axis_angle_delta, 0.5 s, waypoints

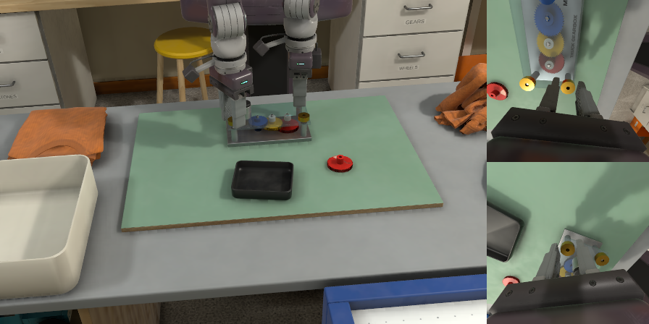R 437 -72 841, 0 0 -100, -79 -62 0, 32. L 350 76 841, 0 0 -100, -100 1 0, 32. Base. Camera 1485 22 1493, -80 -6 -59, -4 100 -5

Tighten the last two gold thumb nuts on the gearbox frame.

right position: 0.0 0.0 0.0; rotation: 0.00 0.00 1.00 30.4; gripper: 1.9
left position: 0.0 0.0 0.0; rotation: 0.00 0.00 1.00 30.8; gripper: 1.9
base: 0.0 0.0 0.0
